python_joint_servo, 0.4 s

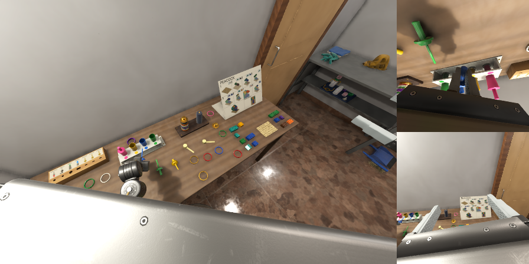R joints -29 57 64 142 -45 7 -101, 408 -395 584, 84 53 -7, 53 -81 24, 110. L joints -20 13 -12 119 46 -67 -20, 360 373 94, 47 28 -84, -22 95 20, 12. Torso joints 911. Base. Head 8 55. Camera 121 10 816, 57 8 -82, 14 -99 0
right.servo_j([-0.500, 0.996, 1.120, 2.474, -0.779, 0.128, -1.755])
right.gripper.move(0.110)
left.servo_j([-0.353, 0.226, -0.202, 2.083, 0.799, -1.170, -0.344])
left.gripper.move(0.012)
torso.move(0.911)
base.move(0.000, 0.000, 0.000)
head.move(0.140, 0.961)

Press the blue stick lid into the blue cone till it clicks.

left.servo_j([-0.388, 0.411, -0.309, 2.155, 0.730, -1.036, -0.668])
left.gripper.move(0.000)
head.move(0.138, 0.961)
